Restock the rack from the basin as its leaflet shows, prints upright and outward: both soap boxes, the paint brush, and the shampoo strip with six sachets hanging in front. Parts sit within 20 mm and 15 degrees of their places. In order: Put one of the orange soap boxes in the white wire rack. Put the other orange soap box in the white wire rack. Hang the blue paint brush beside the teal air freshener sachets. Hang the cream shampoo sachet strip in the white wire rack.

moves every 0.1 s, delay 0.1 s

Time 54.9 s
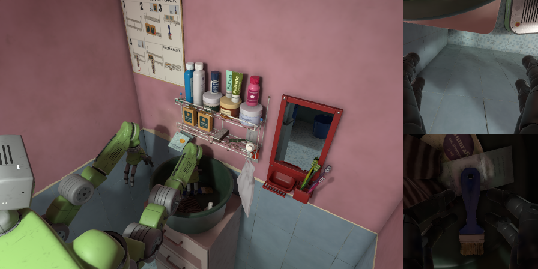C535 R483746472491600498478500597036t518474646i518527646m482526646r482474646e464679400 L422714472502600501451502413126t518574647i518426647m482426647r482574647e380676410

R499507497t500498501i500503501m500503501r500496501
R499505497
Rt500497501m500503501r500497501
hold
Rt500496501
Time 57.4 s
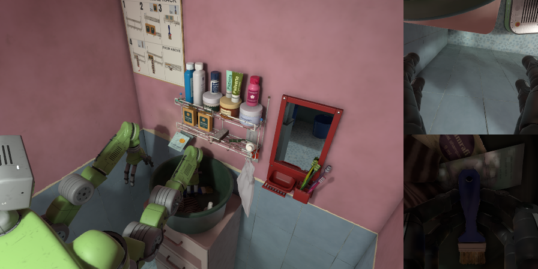C535 R483750472491600499478499597021t518481645i518518645m482515646r482485646e464681400 L422714472502600501451502413126t518574647i518426647m482426647r482574647e380676410

R499480498503502497500e496507495
R499471498505505495500
R499465497508513493500
R499463497510523492500
R498462497512531492500
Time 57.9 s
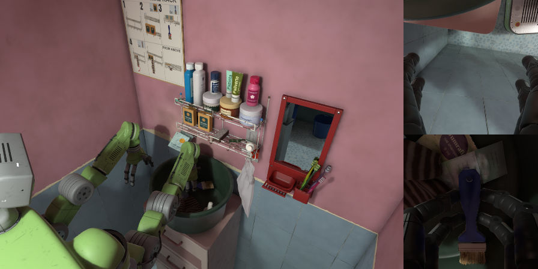C535 R484737473499600509491491599021t518481646i518518645m482515646r482485646e460686393 L422714472502600501451501413126t518574647i518426647m482426647r482574647e380676410

R498462497514535493500
R499464496516537495500
R499464495518537498500
R499465494519537501500
R499464492520537504500
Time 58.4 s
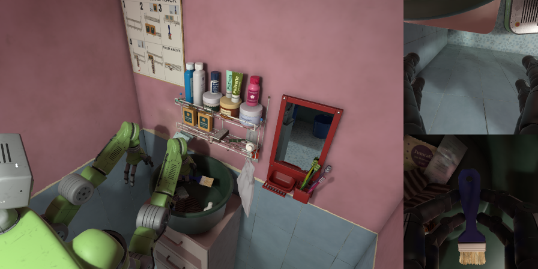C535 R484720472519594528544466583021t518481646i518518645m482515646r482485646e454690385 L422714472502600501451501413126t518574647i518426647m482426647r482574647e380676410

R499464491521537507500e493504487
R500464489522536509500e494503488
R499465490522536512500e495500489
R498465491522536514500e495497491
R496467495523537516500e495495495
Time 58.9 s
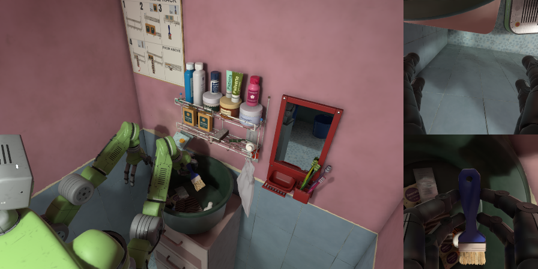C535 R484701468532583546587455521021t518481646i518518645m482515646r482485646e450692377 L422714472502600501451501413126t518574647i518426647m482426647r482574647e380676410

R495468500524536518500e495495499
R495470505524534519500
R495471509524530518500
R499476511520521511500
R503481511515512504500
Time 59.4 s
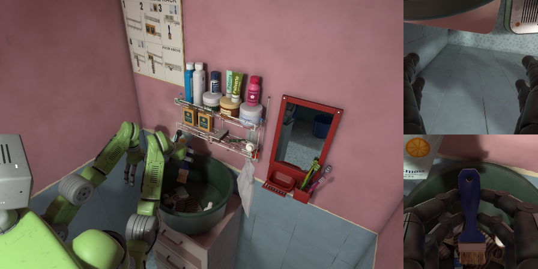C535 R482684470540572557587491451021t518481646i518518645m482515646r482485646e447689376 L422714472502600501451501413126t518574647i518426647m482426647r482574647e380676411

R504487509510505500500
R503491505506502498500
hold
R500498499
hold
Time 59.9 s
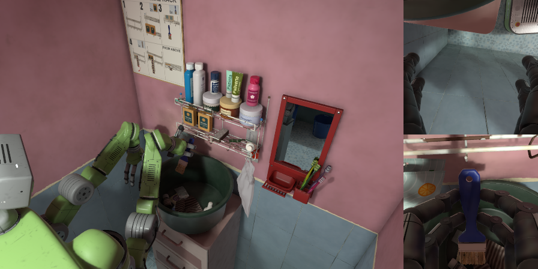C535 R484678474545563563581502441021t518481646i518518645m482515646r482485646e446689377 L422714472502600501451501413126t518574647i518426647m482426647r482574647e380676410

hold
R500496501497499502500
R500492502494499504500
R500488503491499506500
R501487504490499507500
R502487504492500506500
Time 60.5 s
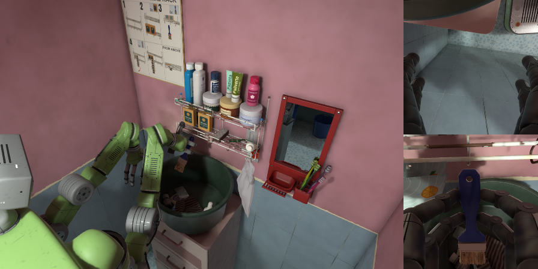C535 R484675476541570559581501442021t518481646i518518645m482515646r482485646e448682381 L422714472502600501451502413126t518574647i518426647m482426647r482574647e380676410

R503490503495500504500
R502496502
R502500501
R502504501
R502505502
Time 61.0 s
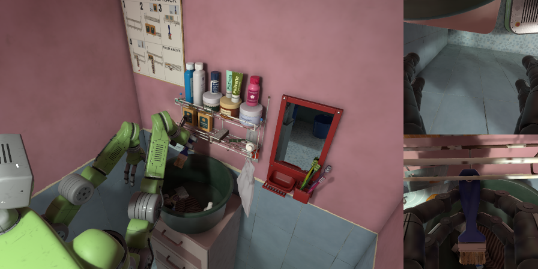C535 R485672478536577552581501442021t518481646i518518645m482515646r482485646e450672385 L422714472502600501451502413126t518574647i518426647m482426647r482574647e380676410

R503506503501500499500
R503506503502500498500
R502507503504500498500
R501507502505500497500
R501506501507500495500
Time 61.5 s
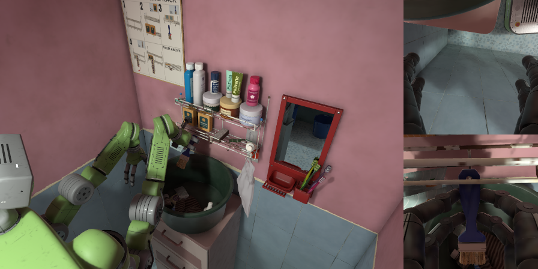C535 R487676480538575555581501442021t518481646i518518645m482515646r482485646e451675385 L422714472502600501451501413126t518574647i518426647m482426647r482574647e380676410

R502505501508500494500
R502506501510500493500
R502506502511500492500
R501506502512500492500
R502505503512500492500
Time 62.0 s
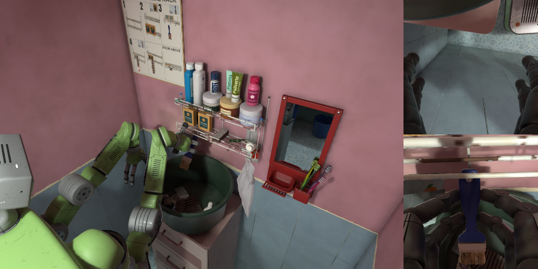C535 R488679482545561565582501442021t518481646i518518645m482515646r482485646e449688381 L422714472502600501451501413126t518574647i518426647m482426647r482574647e380676410

R502505503512500492500
R503504503513500491500
R503504503514500490500
R503504503514500490500
R503503503513500491500
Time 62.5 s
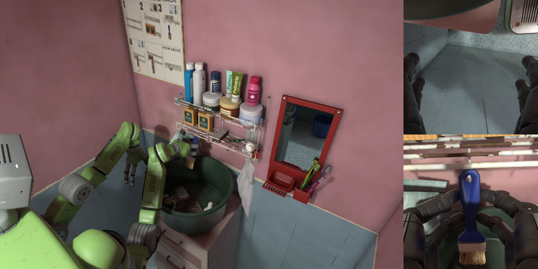C535 R490681485553537576582501443021t518481646i518518645m482515646r482485646e447702374 L422714472502600501451501413126t518574647i518426647m482426647r482574647e380676410

R503503503513500491500
R503503504514500491500
R503502504514500491500
R502502503511500492500
R501501502508500494500
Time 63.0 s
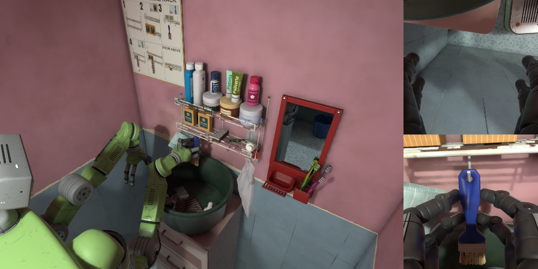C535 R492682487557509582582502443021t518481646i518518645m482515646r482485646e446714369 L422714472502600501451501413126t518574647i518426647m482426647r482574647e380676410

hold
hold
R500499498
hold
hold
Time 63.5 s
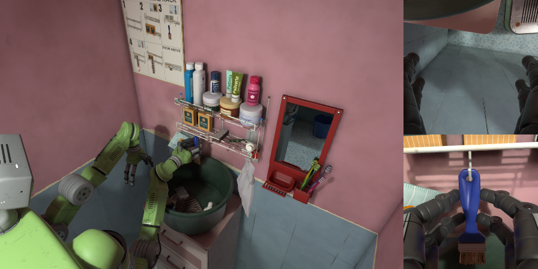C535 R493682488557501582582501443021t518481646i518518645m482515646r482485646e445716368 L422714472502600501451501413126t518574647i518426647m482426647r482574647e380676410

hold
Rt500508497i500489496m500488495r500513495
Rt500501500i500499500m500499500r500501500
Rt500499500i500501500m500501500r500499500
Rt500498500i500501500m500501500r500499500
Rt500498500i500501500m500502500r500498500
Rt500498500i500502500m500502500r500498500
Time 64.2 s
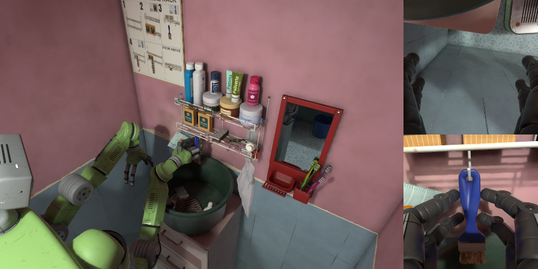C535 R493682488557501582582501443026t518479646i518520646m482517646r482482647e446716368 L422714472502600501451501413126t518574647i518426647m482426647r482574647e380676410

Rt500494500i500506500m500508500r500490499
Rt500495500m500508500r500492499
Rt500497501i500504501r500494500
hold
hold
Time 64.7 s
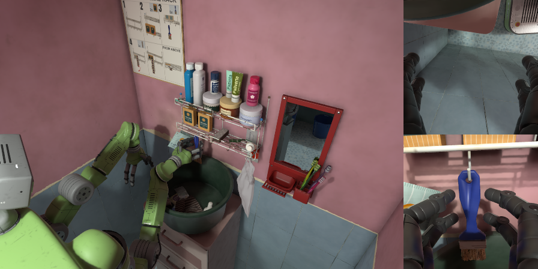C535 R493682488557501582582501443037t518473647i518526646m482526646r482474647e446716368 L422714472502600501451501413126t518574647i518426647m482426647r482574647e380676410

R500499498
R498499496
R495499491
R490499485
R486499478
R485499477
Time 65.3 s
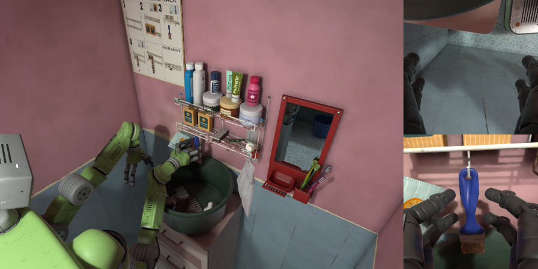C535 R490682484557501582582501443037t518473647i518526647m482526646r482474647e445718366 L422714472502600501451501413126t518574647i518426647m482426647r482574647e380676410

R488499481
R493499489
R497499495
R499500499
hold
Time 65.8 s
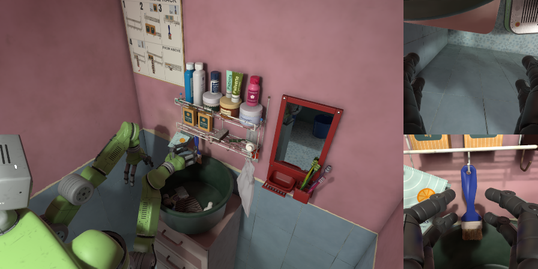C535 R486682478557501582582501443037t518473647i518526647m482526646r482474647e442720360 L422714472502600501451501413126t518574647i518426647m482426647r482574647e380676411

hold
R500501495495500497500t500495500i500505500m500506501r500495500
R502504491488499495500t500489500i500511500m500511501r500489500
R503507487479497490500t500489500i500512500m500512500r500488500
R502509486471494486500
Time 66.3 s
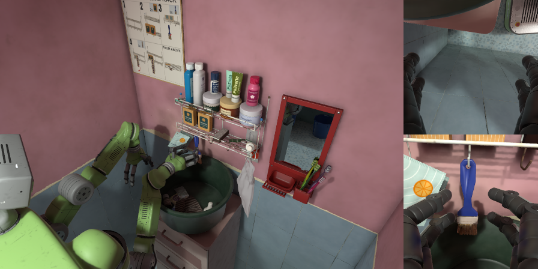C535 R486684476556508582583491444051t518466647i518533647m482533647r482467647e442720359 L422714472502600501451502413126t518574647i518426647m482426647r482574647e380676411

R498512487467489483500
R495513489467484481500
R493513492468480478500
R493513495470477477500
R493513498473475476500
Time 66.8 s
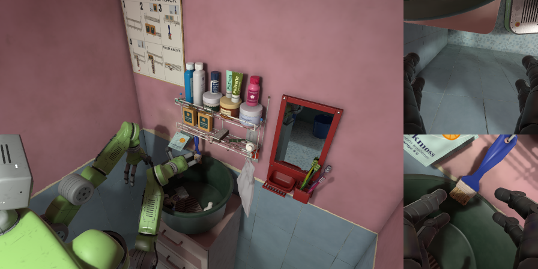C535 R484691471543538582578439487061t518461647i518539647m482539646r482461647e445714357 L422714472502600501451501413126t518574647i518426647m482426647r482574647e380676411

R494514500474472475500
R494515501476469475500
R495514502478468475500
R497516503480467475500
R498517503482466475500
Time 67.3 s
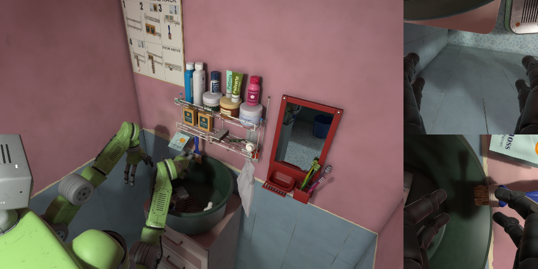C535 R481700472522559578534420550061t518461647i518539647m482539646r482461647e449708361 L422714472502600501451502413126t518574647i518426647m482426647r482574647e380676411

R498517503483466476500
R497518502484466476500
R497519502485465477500
R497521502485464477500
R497521502484464478500e507491521
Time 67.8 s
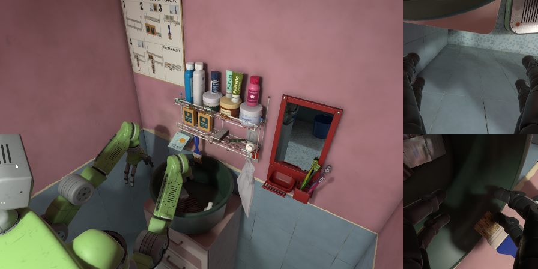C535 R480711473506575566461441571061t518461647i518539647m482539646r482461647e453704368 L422714472502600501451502413126t518574647i518426647m482426647r482574647e380676410

R496521502484464478500e506489523
R495520502484464480500e504487523
R494520502483464482500e503484525
R494520503482464483500e501482527
R493519504482463484500e500480529
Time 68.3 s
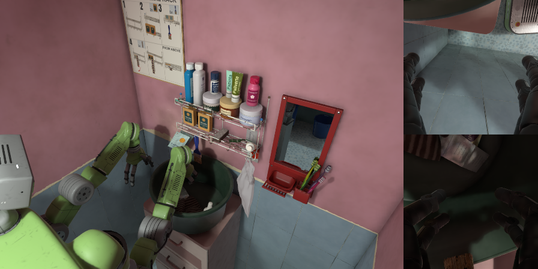C535 R477724474500592538406487531061t518461647i518539647m482539646r482461647e456696382 L422714472502600501451502413126t518574647i518426647m482426647r482574647e380676410

R493519505482462487500e499478530
R493520504482462489500e499478531 Le501499502
R492519502483462492500
R492517499485465495500
R493512497489473498500
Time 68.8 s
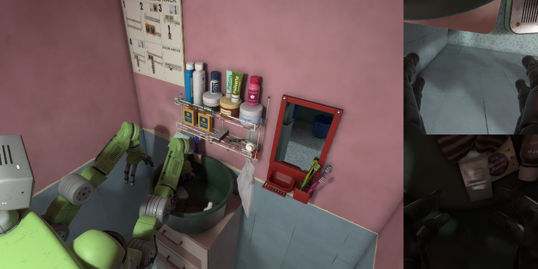C535 R474734476500600509405503470061t518461647i518539647m482539646r482461647e456687394 L422714472502600501451502413126t518574647i518426647m482426647r482574647e380676410

R495507496493482499500
R497503497497491500500
hold
R500499498
hold
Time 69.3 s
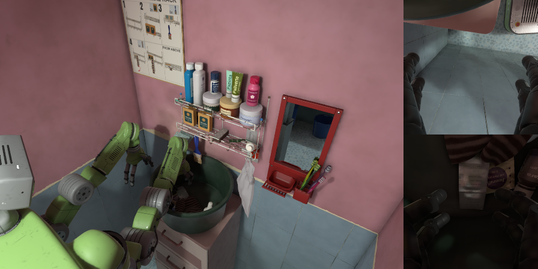C535 R472737475500600500414500449061t518461647i518539647m482539646r482461647e455682400 L422714472502600501451502413126t518574647i518426647m482426647r482574647e380676410

hold
hold
R499499497
hold
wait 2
R499509497
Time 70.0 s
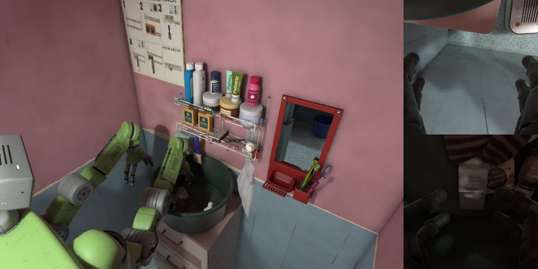C535 R472737475500600500414500449061t518461647i518539647m482539646r482461647e455682399 L422714472502600501451501413126t518574647i518426647m482426647r482574647e380676410

R499519497500499500500
R499524497
R499523498
R499518498
R499511498
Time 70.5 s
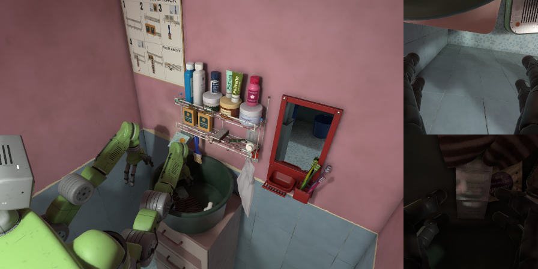C535 R472746475500600500414500449061t518461647i518539647m482539646r482461647e455687399 L422714472502600501451501413126t518574647i518426647m482426647r482574647e380676410

hold
R499501497
hold
hold
Rt500503500i500497501m500497501r500503500
Rt500509500i500492500m500492500r500508500
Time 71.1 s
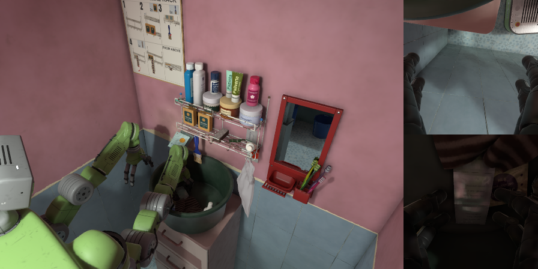C535 R472749475500600500414500449061t518461647i518538646m482539646r482461647e455688399 L422714472502600501451502413126t518574647i518426647m482426647r482574647e380676410

Rt500512500i500488500m500488500r500512500
Rt500512500i500488500m500488500r500512500
Rt500501500i500489500m500495500r500505500
Ri500501500m500495500r500506500
Rt500506498i500495499m500496499r500504499
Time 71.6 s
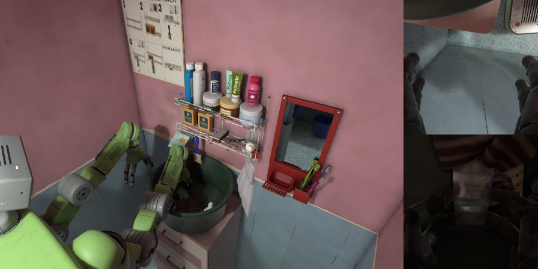C535 R472749475500600500414500449043t518472647i518531647m482527647r482473647e455688399 L422714472502600501451502413126t518574647i518426647m482426647r482574647e380676410

Rt500510498i500491498m500492498r500509498
Rr500509497
Ri500490498m500491497
Rt500505498r500509497
Rt500504499i500491498m500490497r500511497
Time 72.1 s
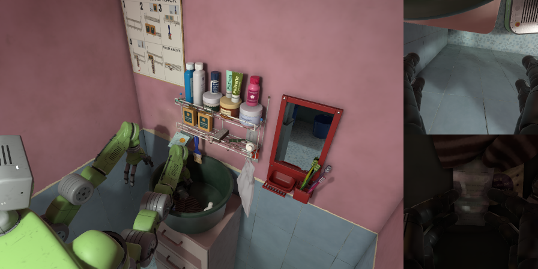C535 R472749475500600500414500449034t518479646i518528646m482526647r482474647e455688399 L422714472502600501451502413126t518574647i518426647m482426647r482574647e380676410

Rt500505499i500489498m500488497r500513497
Rt500506498i500488497m500487496r500514496
R500500497500500500500t500507498i500487497m500486496r500515495
R500498497t500508498i500485497m500484495r500517495
R504494499501503500500
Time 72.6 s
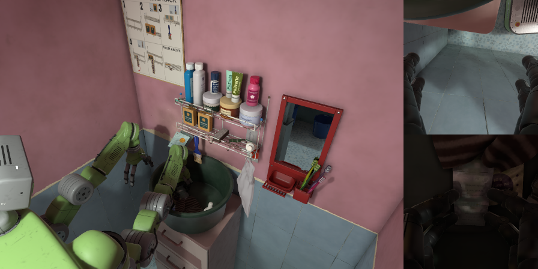C535 R472749475500600500414500449033t518479646i518528646m482526647r482474647e455688399 L422714472502600501451502413126t518574647i518426647m482426647r482574647e380676410

R509491502502506500500
R517492504503512499500
R525497506505517499500
R530502506506519499500
R530506505506519500500
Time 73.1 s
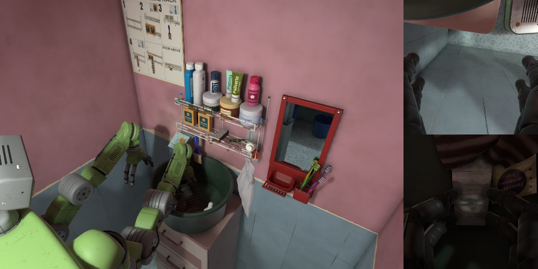C535 R479746477501600504407503464033t518478646i518527646m482526647r482474647e458685400 L422714472502600501451502413126t518574647i518426647m482426647r482574647e380676410

R524507502506516500500
R517505500504511499500
R508503499503506499500
Rt500510496i500489497m500488496r500506498
Rt500510497i500493498m500491497r500498501
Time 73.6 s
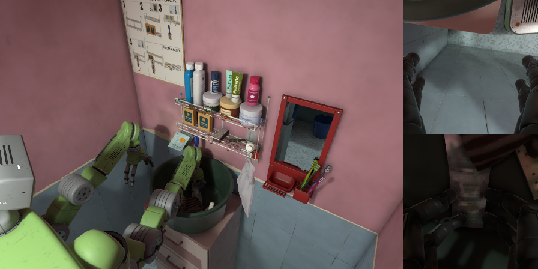C535 R491749480504599511401505488033t519475647i518524646m482522646r482488643e463685399 L422714472502600501451502413126t518574647i518426647m482426647r482574647e379676410

Rt500509497i500495499m500494498r500495502
Rt500508498i500497499m500495499r500494502
Rr500496501
Rm500495498r500499500
Ri500496499
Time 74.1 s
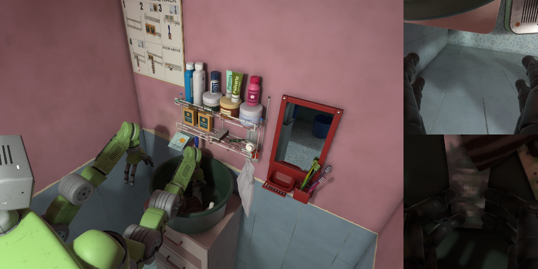C535 R491750480504599512401505488033t519475647i518524645m482521646r482484644e463686399 L422714472502600501451501413126t518574647i518426647m482426647r482574647e380676410

Rm500496498r500499500 Lt500495500i500505500m500505500r500495500
Rt499501499i500502500m500503500r500492501 Lt500490500i500510500m500510500r500490500
Rt499492499i500510501m500512501r500483502 Lt500488500i500512500m500512500r500488500
Rt500487500i500514501m500516501r500480502 Lt500490500i500511500m500511500r500489500
Lt500493500i500511500m500511500r500489500
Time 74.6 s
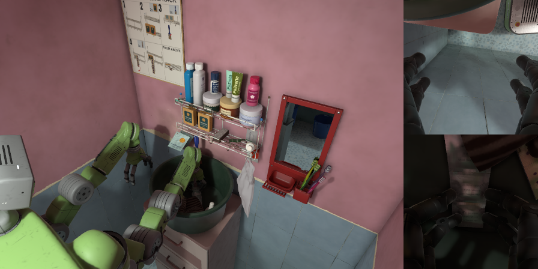C535 R490750480504599512401505488036t518474646i518526646m482524646r482477645e463686399 L422714472502600501451501413113t518564647i518436647m482436647r482564647e380676410

Lt500495500i500511500m500511500r500489500
Rt500498500 Lt500495500i500511500m500511500r500489500
Lt500494500i500509500m500509500r500491500
Lt500493500i500504500m500504500r500496500
Lt500492500i500503500m500503500r500497500
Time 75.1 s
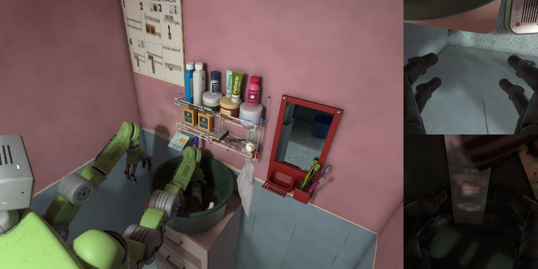C535 R491750480504599512401505488060t519462647i518538646m482537646r482463646e463686399 L422714472502600501451501413085t518553647i518453647m482453647r482547647e380676410

Lt500501500i500505500m500505500r500495500
Lt500491500i500521498m500521498r500479498
Lt500499500i500501500m500501500r500499500
Lt500496500
L501499500499500499500
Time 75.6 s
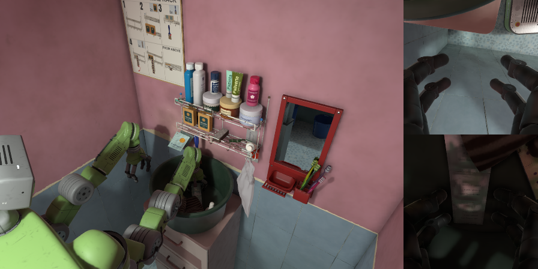C535 R491750480504599512401505488060t519462647i518538646m482537646r482463646e463686399 L422714472502600501451501413064t518545647i518465646m482465646r482535646e380676410

L505497505498500497500i500495500m500495500r500505500
L511495513496500495500
R499497497 L518492521493502491500
R499493495501500499500 L522488526490506487500e511491542
R498485492502500499500 L521484525490512484500
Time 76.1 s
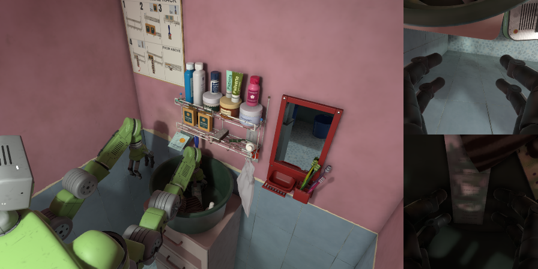C535 R490749480504599512401506488060t519462647i518538646m482537646r482463646e463686399 L427712477509599494450499413074t518545647i518455647m482455647r482545647e382673418

R498476487504499498500 L517482520491519482500
R502465482506496498500e498509491 L512482512494528479500e498482532
R508457477509492499500e504516479 L510483502497533477500e497488526
R514450473512489498500e506511488 L511486491498534476500e498491518
R517450470514486496500 L516490480497528480500
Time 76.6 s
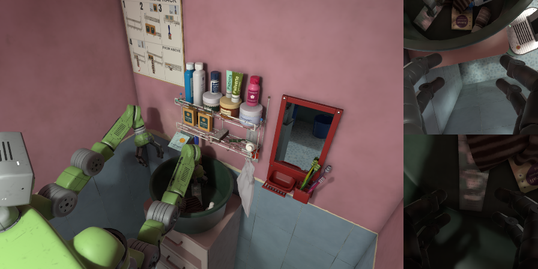C535 R492735474506597522402510483060t519462647i518538646m482538646r482463646e462694389 L437704486531590470421507439074t518545647i518455647m482455647r482545647e384663436

R519445471517485492500 L523490471494514490500e510498500
R520445470519484489500 L527493465491497503500
R519444469520484485500 L527496465490482515500
R517444468520485482500 L525500467490472522500
R513447467518486480500 L523506470493466525500
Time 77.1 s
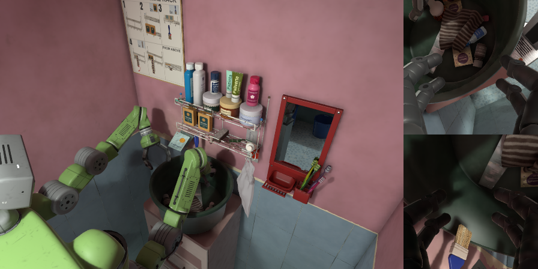C535 R501707460512584553413535465060t519462647i518538646m482538646r482463646e465704374 L449700473534583455414507449074t518545647i518455647m482455647r482545647e389663435

R511447466516487478500 L522513475499467525500
R511447464514488477500 L521525480505472524500
R511447464512489477500 L520538486511483520500e525517478
R511447465511490477500 L518549493517500514500
R511448465511492477500 L515554499519516508500
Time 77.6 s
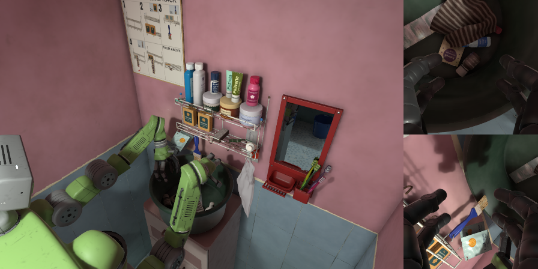C535 R508679443525558578444574463060t519462647i518538646m482538646r482463646e469709363 L461711462516594471454481413074t518545647i518455647m482455647r482545647e401671424

R509450465511495477500 L511555503519528505500
R506455468510497479500 L508549505517532503500
R503467476508498484500 L504535504512527501500
R500479485506499489500 L500521503507518501500
R499490493 L499509501
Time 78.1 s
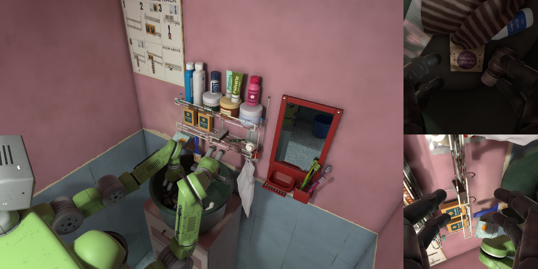C535 R513655426534531588479594474060t519462647i518538646m482538646r482463646e475708356 L467737463500600497423498436074t518545647i518455647m482455647r482545647e408685415

hold
L498499500501500499500
hold
hold
hold
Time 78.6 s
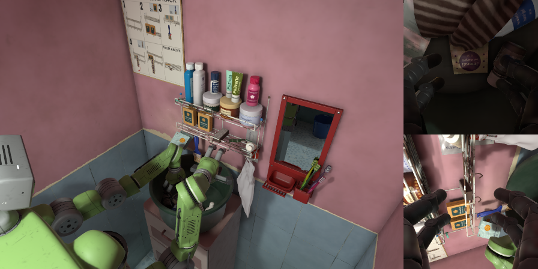C535 R514652425536528589484596477060t519462647i518538646m482538646r482463646e476709355 L467739464500600500419500441074t518545647i518455647m482455647r482545647e408687414

hold
R497499500 L497498498
L496498498
R497498500
hold
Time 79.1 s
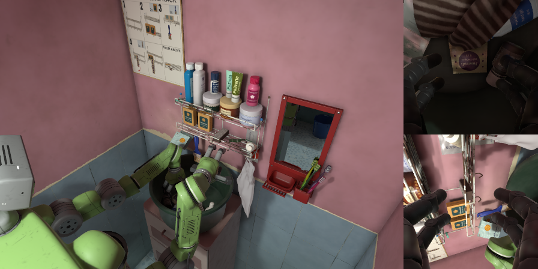C535 R513652425536528589484596477060t519462647i518538646m482538646r482463646e476709356 L467739464500600500419500441074t518545647i518455647m482455647r482545647e408687414

hold
hold
L500506501500499500500
L503513505500497500500
L505519507500496500500
L504520507500496500500
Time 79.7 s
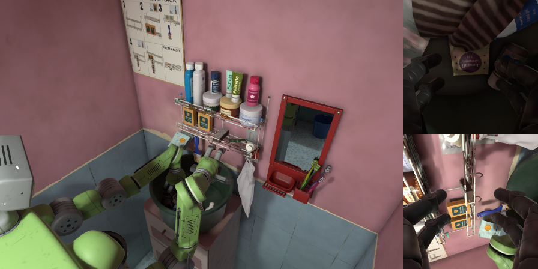C535 R513652425536528589484596477060t519462647i518538646m482538646r482463646e476709356 L468743465500600500421500439074t518545647i518455647m482455647r482545647e410685416

L498516501500497499500
L492508495
R497499498 L490506492
L492506495
L494508497500500500500r500504500
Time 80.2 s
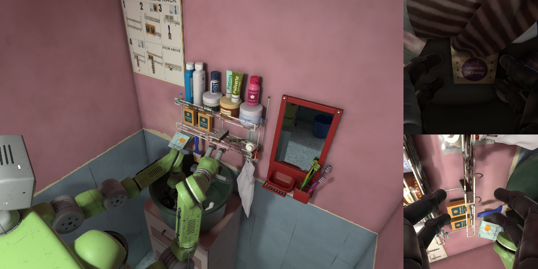C535 R514652425536528589484596477060t519462647i518538646m482538646r482463646e476709356 L468749465500600500423500436074t518545647i518455647m482455647r482542647e408691415

L496508499r500505500
Lr500506500
Lr500506500
Lr500506500
hold
